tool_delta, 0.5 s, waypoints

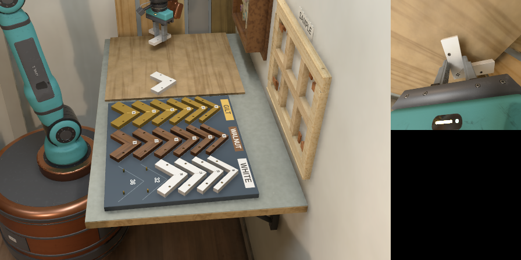R -140 888 1724, 0 100 0, -76 0 65, 31. Camera 946, 0 62 78, 100 0 0

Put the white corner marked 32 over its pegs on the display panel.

R647366477500500499470
